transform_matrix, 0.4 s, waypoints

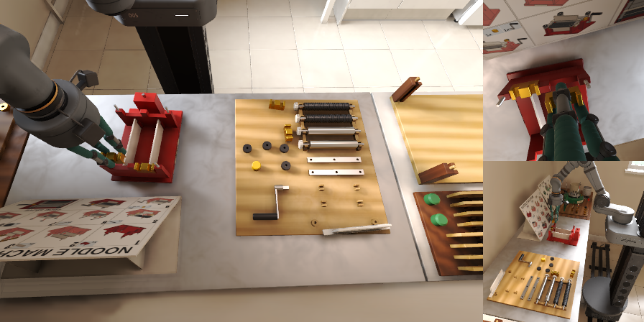R 539 -49 133, -1 0 -100, 47 -88 0, 30. Base. Camera 764 238 632, -37 3 -93, 3 100 2
matrix: 0.882 0.471 -0.005 0.539 0.471 -0.882 0.001 -0.049 -0.004 -0.004 -1.000 0.133; gripper: 0.030
base: 0.000 0.000 0.000

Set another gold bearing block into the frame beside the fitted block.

matrix: 0.896 0.444 0.000 0.542 0.444 -0.896 -0.002 -0.056 -0.001 0.002 -1.000 0.120; gripper: 0.020
base: 0.000 0.001 0.000
